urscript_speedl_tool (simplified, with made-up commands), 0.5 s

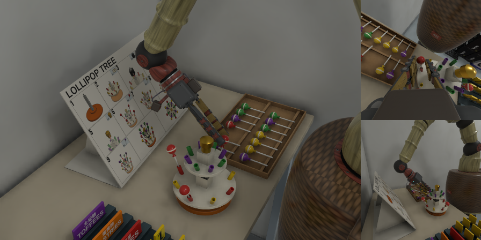R 101 668 840, 63 69 -36, -12 -37 -92, 26. Base. Camera 788, 0 59 81, 100 0 0

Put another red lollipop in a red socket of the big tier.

speedl(in_tool([-0.009, -0.001, 0.008, 0.00, 0.00, 0.00]), a=5)
rq_move(176)
set_base([0.000, 0.000, 0.000])
